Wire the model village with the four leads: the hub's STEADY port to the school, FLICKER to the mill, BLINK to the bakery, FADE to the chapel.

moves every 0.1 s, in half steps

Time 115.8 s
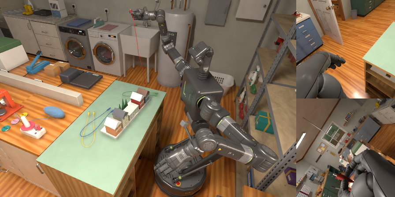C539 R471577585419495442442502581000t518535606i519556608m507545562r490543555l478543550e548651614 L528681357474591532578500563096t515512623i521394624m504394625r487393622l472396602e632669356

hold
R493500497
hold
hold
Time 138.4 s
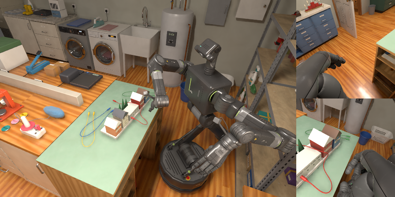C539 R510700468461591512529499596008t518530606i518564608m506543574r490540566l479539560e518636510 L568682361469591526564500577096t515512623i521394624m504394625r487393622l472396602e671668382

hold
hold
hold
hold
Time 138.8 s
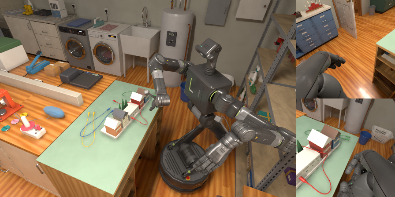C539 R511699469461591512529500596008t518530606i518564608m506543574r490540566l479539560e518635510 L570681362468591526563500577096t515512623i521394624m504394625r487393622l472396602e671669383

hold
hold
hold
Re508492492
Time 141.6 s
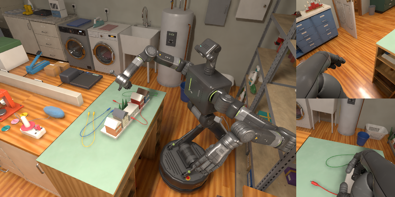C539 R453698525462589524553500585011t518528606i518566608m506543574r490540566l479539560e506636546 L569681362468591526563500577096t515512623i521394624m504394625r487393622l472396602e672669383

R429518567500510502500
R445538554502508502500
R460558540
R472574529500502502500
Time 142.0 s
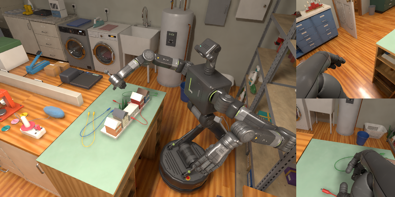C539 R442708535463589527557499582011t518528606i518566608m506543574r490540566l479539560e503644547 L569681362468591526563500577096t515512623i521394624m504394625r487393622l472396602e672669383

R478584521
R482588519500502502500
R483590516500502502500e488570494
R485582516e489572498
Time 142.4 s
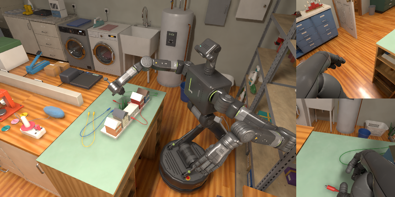C539 R438726539463589527558500581011t518528606i518566608m506543574r490540566l479539560e500656546 L569681362468591526563500577096t515512623i521394624m504394625r487393622l472396602e672669383

R487572515
R491552512
R494532508
R497512505
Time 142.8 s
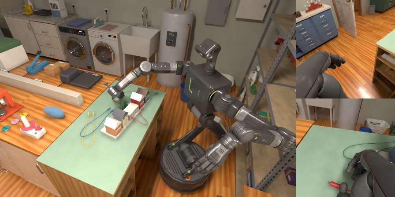C539 R436735540462588527558500581011t518528606i518566608m506543574r490540566l479539560e500665545 L569681362468591526564500577096t515512623i521394624m504394625r487393622l472396602e672669383

hold
R500498502500502500500
hold
R500500502
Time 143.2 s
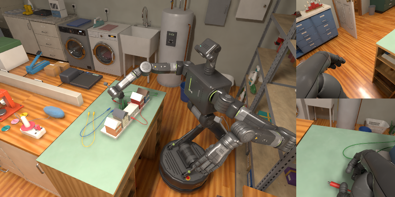C539 R436735541463588528559500581011t518528606i518566608m506543574r490540566l479539560e500666545 L569681362468591526563500577096t515512623i521394624m504394625r487393622l472396602e672669383

hold
R499504504
R495514505
R492528508
R486540509
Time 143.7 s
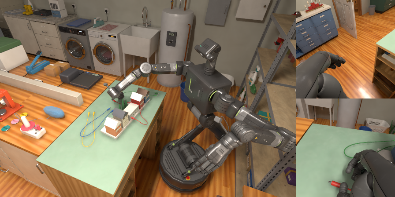C539 R435738541463588528559500581011t518528606i518566608m506543574r490540566l479539560e500669543 L569681362468591526564500577096t515512623i521394624m504394625r487393622l472396602e672669383

R486544511e505550485
R486544511
R492538510
R495530505
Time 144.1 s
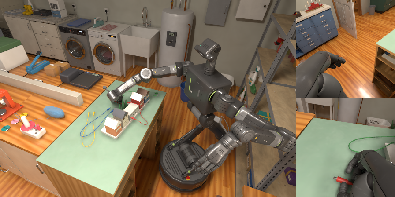C539 R433747543463589528559500581011t518528606i518566608m506543574r490540566l479539560e501678539 L569681362468591526564500577096t515512623i521394624m504394625r487393622l472396602e672669383

R498522502
R500516500
R500508502
R500504502
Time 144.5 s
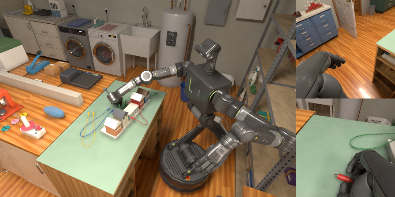C539 R433750543462588528559500581011t518529606i518566608m506543574r490540566l479539560e502682537 L569681362468591526564500577096t515512623i521394624m504394625r487393622l472396602e672668383

hold
Ri499499500
hold
Rt500502500i500497500
Rt500505500i501495500
hold
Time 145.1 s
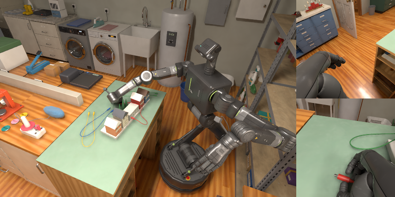C539 R433750543462588528559500581007t518531606i518563607m506543574r490540566l479539560e502682537 L569681362468591526564500577096t515512623i521394624m504394625r487393622l472396602e672668383

Ri500495500
Ri500496500
Rt499501500i500496500
Rt499502500i500496500
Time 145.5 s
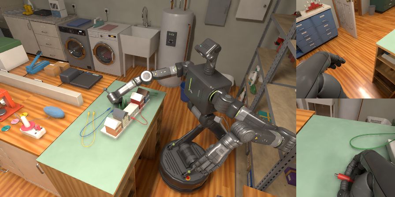C539 R433750543462588528559500581002t518533606i518559607m506543574r490540566l479539560e502682537 L569681362468591526564500577096t515512623i521394624m504394625r487393622l472396602e672668383

Rt499503500i500496500
Rt499501500i500499500
Rt500506497i501494497m500501498r500500498l500500498
Rt501510495i502490495m501500497r500500497l501500497
Rt501511494i502489494m501500497
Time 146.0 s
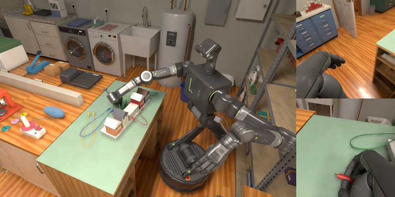C539 R433750543462588528559500581000t518535605i519557607m506543572r490540564l479539558e502682537 L569681362468591526564500577096t515512623i521394624m504394625r487393622l472396602e672669383

Rt501511495m500500497r500500497l501501497
Rm500500497r500500497
Rm500500497l500500498
Rm500500497r500500497l500500498
hold
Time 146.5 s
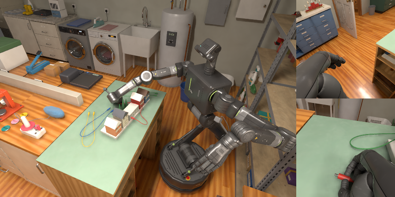C539 R433750543462588528559500581000t518536606i519557607m507543567r490540560l479540554e502682537 L569681362468591526564500577096t515512623i521394624m504394625r487393622l472396602e672668383

Rm500500497r500501497l500501498
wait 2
Rm500501498r499501499l500501498
R500500502
R500498502
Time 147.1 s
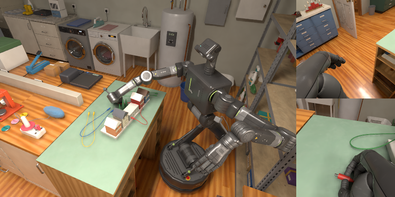C539 R433750543462588528559500581000t518536606i519557607m507544563r490542557l478542551e502682537 L569681362468591526564500577096t515512623i521394624m504394625r487393622l472396602e672668383

R500490502m500501500r500501499
R500482502t500507497i501493497m500501500
R498470502t500504498i501495498r500501499
R500464502
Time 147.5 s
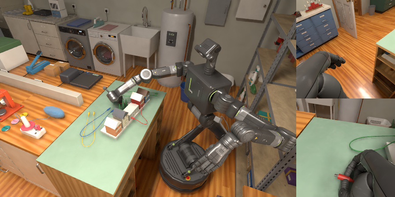C539 R433746543463588528559500581001t518535606i519557608m507545563r490542556l478542551e501679539 L569681362468591526564500577096t515512623i521394624m504394625r487393622l472396602e672669383

R500466502
R500476502r500501500
R500486502
hold
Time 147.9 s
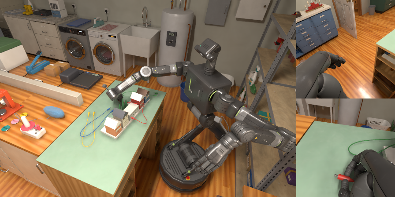C539 R433742543462588528559500581001t517535606i519557608m507545563r490543556l478542551e500675541 L569681362468591526564500577096t515512623i521394624m504394625r487393622l472396602e672668383

hold
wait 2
R498488502498492500500t501506498i501494497
R499470504496484499500t502509496i502491495
R499440506491468498500t502511495i502490494
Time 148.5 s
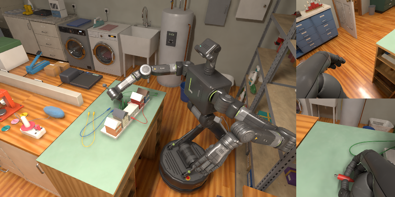C539 R432740543461589525555501584001t518535606i519556608m507545563r490543556l478542551e500670545 L569681362468591526564500577096t515512623i521394624m504394625r487393622l472396602e672669383

R501418506487454497500t501513493i502488492
R502396508485444497500t501515492i502486491
R501384506487440497500t502517490i503484489
R499376504489440498500t502519488i502482487e533432601
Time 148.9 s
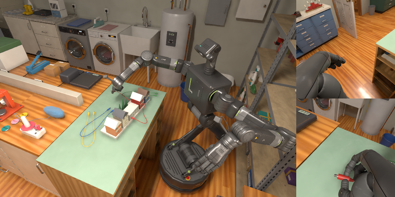C539 R432723543458591505527507596000t518536606i520557608m507545563r490543556l478542551e502651566 L569681362468591526564500577096t515512623i521394624m504394625r487393622l472396602e672668383

R498374502494440499500t503521487i504481486
R502372498495444505500
R508374490495448513500t503518488i504482487
R516378480491454525500t502517489i504483488
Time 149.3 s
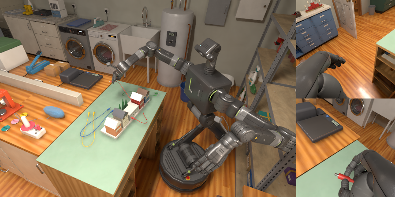C539 R433695541458589481482512598000t518536606i518557608m507545563r490543556l478542551e510641583 L569681362468591526564500577096t515512623i521394624m504394625r487393622l472396602e672668383

R522380472489456533500t502513492i503486491m500500499r500500499l500501499
R527384467488458536500t501508495i502490494
R529386465485460534500t501511494i502488493
R528384461487460525500t501510494i502489493e538484541
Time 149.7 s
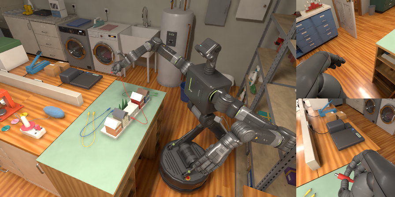C539 R438670534447575460451511586000t518536606i520557608m507545562r490543555l478543550e519637596 L569681362468591526564500577096t515512623i521394624m504394625r487393622l472396602e672668383

R526386461491460516500l500500501e532478525
R524386460495460507500t502510494i495491494
R527390457497460503500i494493495
R536410449498466500500t504510495
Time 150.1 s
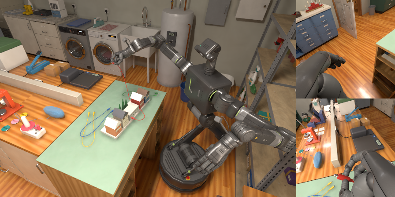C539 R444647525455569443428510569000t517535606i519556607m507545562r490543555l478543551e524632599 L569681362468591526564500577096t515512623i521394624m504394625r487393622l472396602e672669383

R548436440500476500500t503512494i502490494m500500501l501499500
R565468426500486500500t502511494
R577494415500492500500t502509495i502492495e500468471
R584508411498490500500e501466467
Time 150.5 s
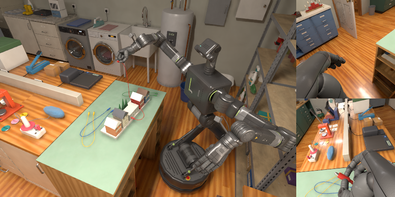C539 R457639510462569438420510560000t519536606i519556607m507545563r490543555l478542550e524627594 L569681362468591526564500577096t515512623i521394624m504394625r487393622l472396602e671669383

R584512411500486500500t501510495i502490495
R586516411500478500500t501509496i501491495
R585518413500470498500
R581524422500466498500t501510495i502490494
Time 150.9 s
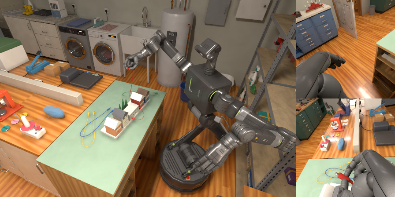C539 R475642492471569434413509548000t519536606i519556608m507545563r490543555l478542550e524622588 L570681362468591526564500577096t515512623i521394624m504394625r487393622l472396602e671669383

R577534433500464498500t502513494i503488493e492498483
R570552457500472500500t501510495i502490494e495504497
R565572479500482498500t502512494i503488493e492512502
R558590503505496495500i502489493m500500499e491510498
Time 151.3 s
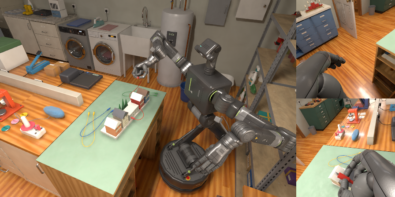C539 R491652481484569429405509530000t519536606i519556608m507545563r490543555l478542550e522622586 L570681362468591526564500577096t515512623i521394624m504394625r487393622l472396602e671669383

R553600517512510491500t501509496i502491495e490500482
R552602521524524486500e490478449
R550602519534534480500t501510494i498490493e489466414
R544596523536544479500t502513493i501488492m500500501e488464394
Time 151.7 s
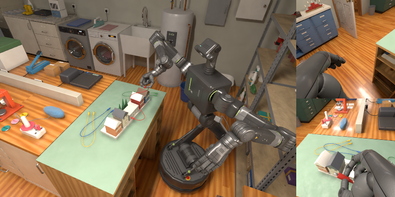C539 R502673485482580442411513545000t518536606i520556608m507545562r490543555l478542550e520619577 L570681362468591526564500577096t515512623i521394624m504394625r487393622l472396602e671669383

R539598528534554480500t502515492i502486491e484476387
R534600540523562484500t503517490i503484489e483492391
R530606549514568489500t503518489i504483488e480512402
R525606554506570492500t503520487i504481486e475528416
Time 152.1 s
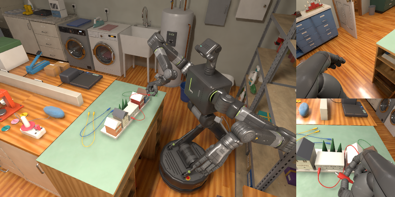C539 R509694493473590466439511578000t519536606i519556608m507545563r490543555l478542550e516617556 L570681362468591526563500577096t515512623i521394624m504394625r487393622l472396602e672668383

R521606555502572498500e471542425
R513596550498574500500e471548437
R508586543497574503500i504481486e472552451
R500572535493574504500e475548471
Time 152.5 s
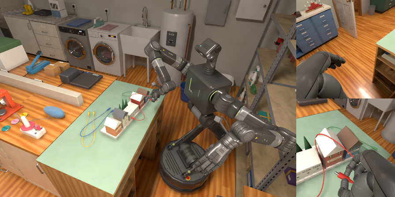C539 R512714503460590483485512598000t519536606i519556608m507545563r490543555l478542550e511627543 L569681362468591526564500577096t515512623i521394624m504394625r487393622l472396602e671668383

R493564530491572506500
R487558525491568506500
R484556522491564506500t502518489i504483488
R486554518493552506500t501514492i503486491m500500499
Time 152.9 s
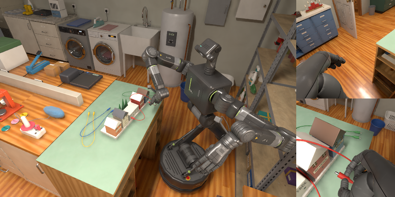C539 R510726509451587500532518593000t519536606i519556608m507545563r490543555l478542550e506637542 L569681362468591526563500577096t515512623i521394624m504394625r487393622l472396602e671669383

R489554515495536503500t501509495i502490494l500501499
R492552510496520501500t500510495l500501500
R493544506498508500500
R495532503
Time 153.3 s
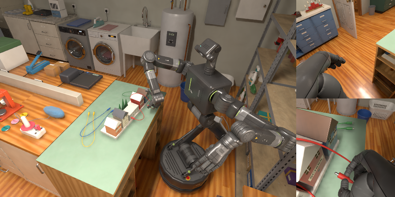C539 R508736512450587506547521586000t518536606i519556608m507545562r490543555l478542550e503644541 L569681362468591526564500577096t515512623i521394624m504394625r487393622l472396602e671669383

R497520503
R498510502
hold
hold
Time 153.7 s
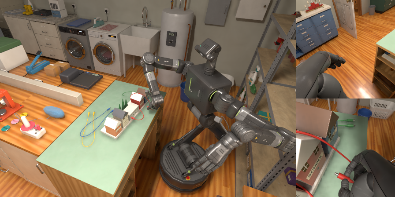C539 R508740512450587506547521586000t518536606i519556608m507545562r490543555l478543550e503646540 L569681362468591526563500577096t515512623i521394624m504394625r487393622l472396602e671669383

hold
hold
hold
hold
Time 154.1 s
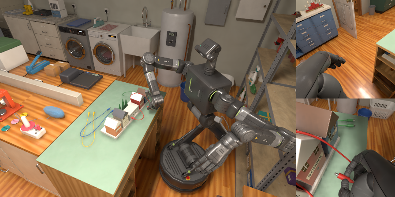C539 R508740512450587506547521586000t518536606i519556608m507545562r490543555l478543550e503646540 L569681362468591526564500577096t515512623i521394624m504394625r487393622l472396602e671669383

hold
hold
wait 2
R498492498500494500500
R497482495502484498500
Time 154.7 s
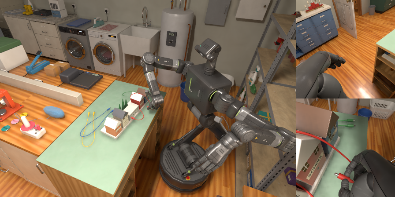C539 R508739511450587506546521586000t518536606i519556608m507545562r490543555l478543550e503646540 L569681362468591526564500577096t515512623i521394624m504394625r487393622l472396602e671669383

R493468487503470497500
R492456483505456495500e515458493
R488442476507444494500
R487436472509436494500
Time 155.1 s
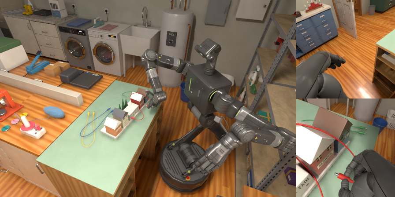C539 R507733508452588497525517595000t518536606i519556608m507545562r490543555l478543550e506638540 L569681362468591526564500577096t515512623i521394624m504394625r487393622l472396602e671669383

R487432470509434494500
R485432471507432494500
R483430471505432497500
R483430471503432497500
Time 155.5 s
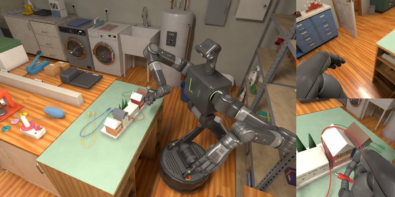C539 R504719501461590481480512597000t518536606i519556608m507545562r490543555l478543550e509628545 L569681362468591526564500577096t515512623i521394624m504394625r487393622l472396602e671669383

R485430471502430500500
R484430467500430500500e524460560
R479430460500434500500e523468558
R470430451500438500500e518478553
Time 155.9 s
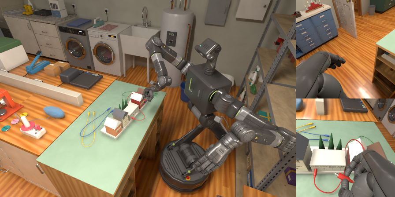C539 R501703493477591465433511573000t518536606i519556608m507545562r490543555l478543550e514621557 L569681362468591526564500577096t515512623i521394624m504394625r487393622l472396602e671668383

R462434439500442500500e511490539
R455434426498446500500
R450434415498450500500t501512494i502488493m500500501r500500501l501499500
R447434412500452500500t502515492i503486491
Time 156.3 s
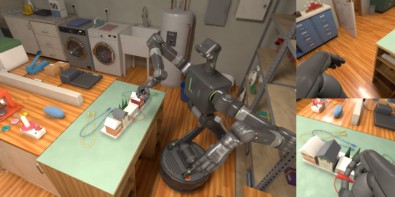C539 R494690478492591459410511542000t518536606i520556608m507545562r490543555l478542550e515620562 L570681362468591526564500577096t515512623i521394624m504394625r487393622l472396602e672668383

R447436410500452500500t502517490i502484489
R445436410498454500500t503519488i500482488
R449440409498458500500t503520487i503480486
R450440407498464500500t503521486i504480485
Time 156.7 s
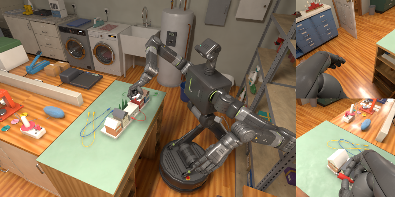C539 R483676459505591459401511512000t517536606i519556608m507545563r490543556l478542550e513622555 L569681362468591526563500577096t515512623i521394624m504394625r487393622l472396602e672668383

R457442401498472500500
R460444398498482500500e505506403
R466448395
R470450394
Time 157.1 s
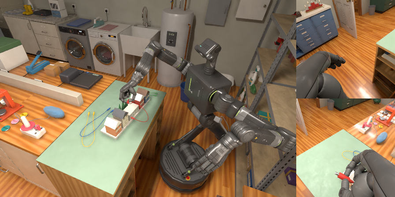C539 R475665439511591460401511498000t517536606i519556608m507545563r490543556l478542550e513624537 L569681362468591526563500577096t515512623i521394624m504394625r487393622l472396602e671669383

R476456403
R479462417498500500500e528534387
R485474444e521534413
R490486465e516532437
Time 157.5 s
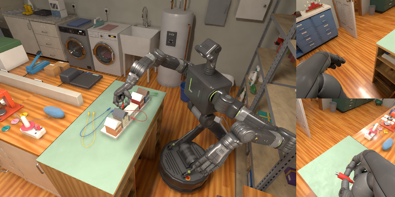C539 R471657422511591460401511497000t517536606i519556608m507545563r490543556l478542550e518629515 L569681362468591526563500577096t515512623i521394624m504394625r487393622l472396602e671669383

Rt503520487i504481486
R499498496t503515491i503485490m500500499r499501499l500501500
Rt502511494i502489493m500500498r499501498l500501499
R500498502t502510495i502490494m500500499r500500499
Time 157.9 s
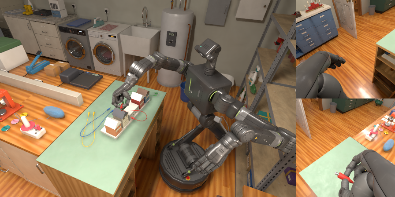C539 R470656420511591459401510497000t518536606i519556608m507545562r490544555l478542550e519631512 L569681362468591526564500577096t515512623i521394624m504394625r487393622l472396602e671669383

Rl500499500
Rm500500501
hold
hold
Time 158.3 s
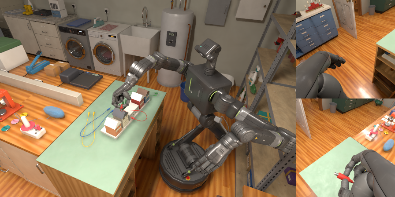C539 R470656419511591459401510497000t518536606i520556608m507545562r490543555l478541550e519631511 L569681362468591526564500577096t515512623i521394624m504394625r487393622l472396602e671669383

R505506503
R511520502
R523546501
R533568501500502500500e473524518
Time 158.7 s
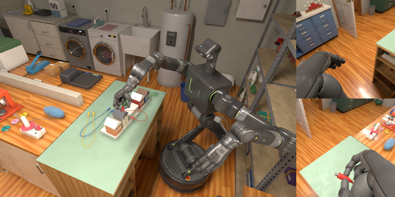C539 R472659419510591459401510497000t518536606i520556608m507545562r490543555l478541550e518632514 L569681362468591526564500577096t515512623i521394624m504394625r487393622l472396602e671669383

R545590500502510500500e473540514
R555604498500520498500e476550501
R561610498500530498500e483558488
R561610505500540500500e491560477
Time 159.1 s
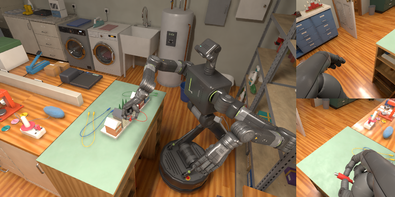C539 R483681419506591458401511510000t518536606i520556608m507545562r490543555l478541550e512641516 L569681362468591526564500577096t515512623i521394624m504394625r487393622l472396602e671669383

R559606517500538500500e491564477
R559602532500530500500i501489493r500500501l501500501e488558492
R557598551500518500500e484538512
R555596563t502513493i501487492e481526527
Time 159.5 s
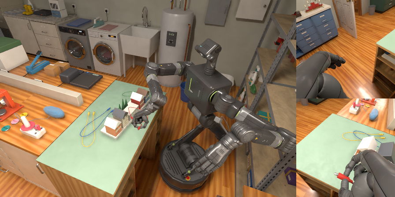C539 R495703424496591458405510531000t518536606i520556608m507545562r490543556l478541551e509652515 L569681362468591526563500577096t515512623i521394624m504394625r487393622l472396602e671669383

R553586572502506498500t502515491i502485490
R555580578502512498500t502516490i502484489
R551562587502524498500t502515491i501485490
R546544596502536500500t503517490i503484489
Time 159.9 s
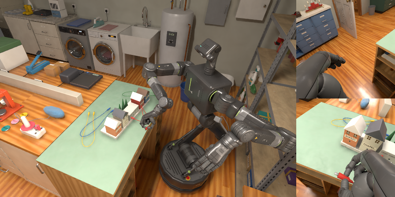C539 R505719439493591458409511539000t518536606i519556608m507545562r490543556l478541551e506658522 L569681362468591526564500577096t515512623i521394624m504394625r487393622l472396602e671669383

R541528599502552500500t503519488i503482487
R536514594502562498500t503521486i504480485e503500493
R530506586502568498500i505480485e512466481
R526502576502572500500t503521486e518448471
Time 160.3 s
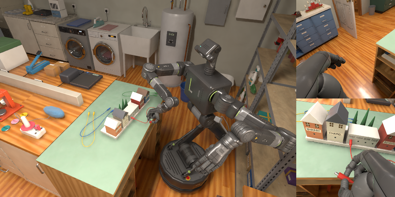C539 R513723459478591464431511571000t518536606i519556608m507545562r490543556l478541551e505657522 L569681362468591526564500577096t515512623i521394624m504394625r487393622l472396602e671669383

R522502571502574500500e524442470
R518506570502574498500e520452479
R508506578502572498500e505476503
R499506586500570498500
